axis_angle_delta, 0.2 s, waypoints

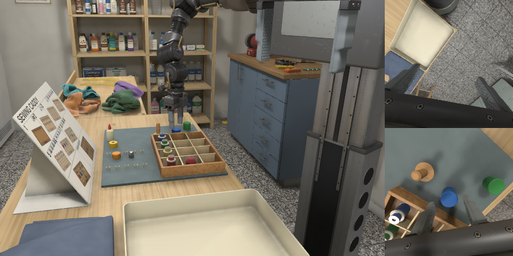R 209 -538 68, 0 0 -100, -91 -40 0, 54. L 538 245 446, 0 0 -100, 0 100 0, 110. Base. Camera 928 524 505, -57 -75 -34, -80 60 1

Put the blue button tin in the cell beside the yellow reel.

right position: -0.1 0.1 -1.5; rotation: 0.09 0.50 -0.86 0.1
left position: 0.0 0.0 0.0
